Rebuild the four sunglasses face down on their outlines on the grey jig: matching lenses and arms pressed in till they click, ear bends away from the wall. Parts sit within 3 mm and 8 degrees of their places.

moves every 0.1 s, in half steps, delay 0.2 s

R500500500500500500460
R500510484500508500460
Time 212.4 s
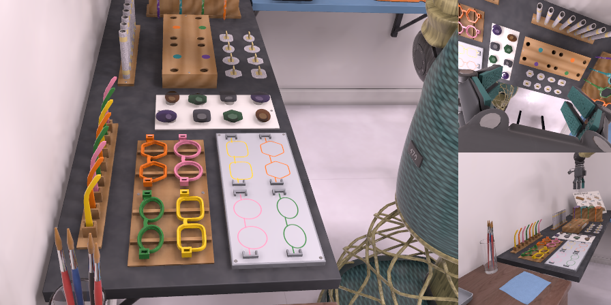C539 R494580529500600500490500599112e597504470

R499526461500518500460e507502485
R498540438500528500468e512502482
R497546430500534500500e517498489
R497550423500536500500e518492504
R495550423500536500500e519490517
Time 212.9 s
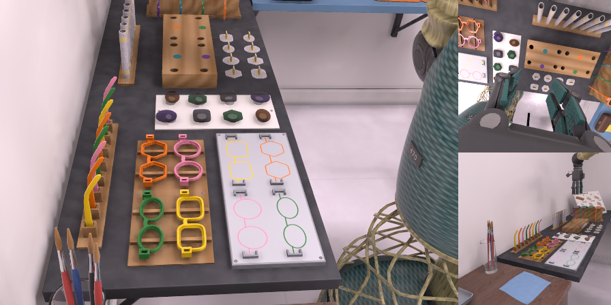C539 R493588517501600500509500600060e599504467

R495550423500536502500e511494513
R495552423498536502500e505498503
R495552421498536500500e501498506
R497552421498536500500e498502502
R497550423498536500500e495500503
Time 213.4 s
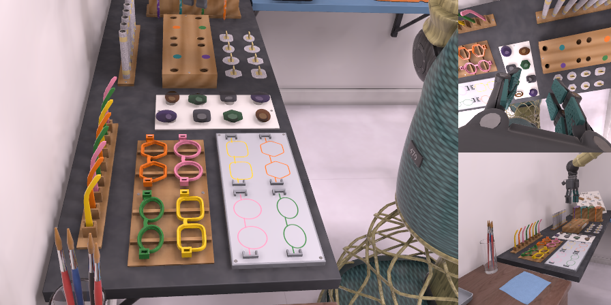C539 R492602496501600501543499590060e601503468

R497550423500536500500e491498514
R497552423500536502500e485498521
R495552423498538502500e480502514
R495552423498538500500e477506503
R495552423498536500500e472508504
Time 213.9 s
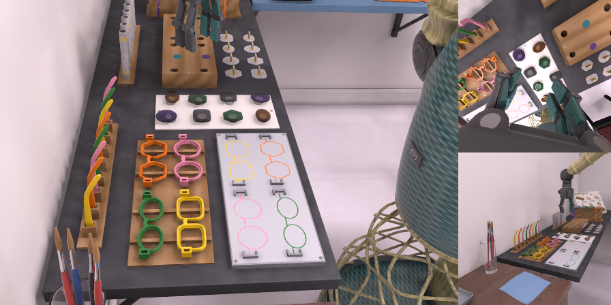C539 R491616475500600501571500570060e598504470

R497552421500536502500e469508511
R497552423500536502500e466508515
R497550423498536500500e460512512
R495552423498536500500e460516495
R495552423500536502500e459518489
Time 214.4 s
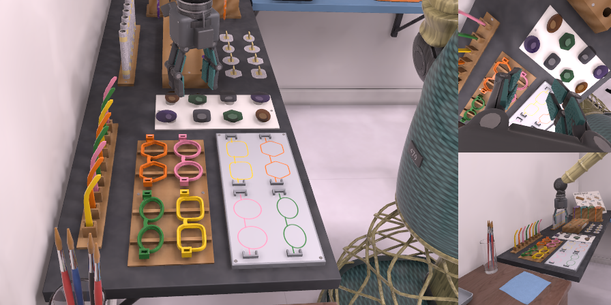C539 R490631454500600501591499542060e589507471

R497550423500536502500e456520494
R496544434498532500500e457518499
R497536448498526500500e466516498
R499522467498516502500e479510501
R501508486e491504502
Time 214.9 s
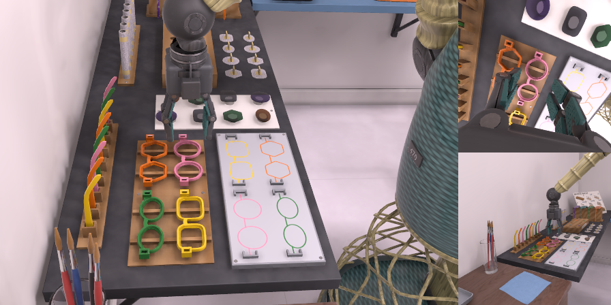C539 R489643435500600501599499512060e578512468

Re497500503
R500500502500500500500
R500500500500500500497
R500512500
R502530502
